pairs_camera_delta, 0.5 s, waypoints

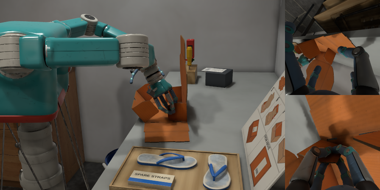R 113 60 1161, 47 88 8, -29 7 95, 1, tips 0 -7 122, 7 0 122, 0 7 123, -7 0 122. L 31 -81 1522, 27 84 -47, 7 47 88, 58, tips 0 24 123, 88 0 113, 0 -48 123, -75 0 121. Base. Camera 447, -4 -95 -30

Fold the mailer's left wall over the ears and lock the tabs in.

R: position x=-1 y=+10 z=+3 rotation rx=-0.3 ry=-0.8 rz=+1.7 grip=-1 thumb thumb_x=+0 thumb_y=+24 thumb_z=-19 index index_x=-31 index_y=+0 index_z=-28 middle middle_x=+0 middle_y=-34 middle_z=-31 ring ring_x=+32 ring_y=+0 ring_z=-29 | L: position x=+12 y=+60 z=+9 rotation rx=+0.0 ry=+0.0 rz=+0.1 grip=-1 thumb thumb_x=+0 thumb_y=+0 thumb_z=+0 index index_x=+8 index_y=+0 index_z=-5 middle middle_x=+0 middle_y=+0 middle_z=+0 ring ring_x=-5 ring_y=+0 ring_z=-2 | base forward=+0 left=+0 turn_left=+0.0
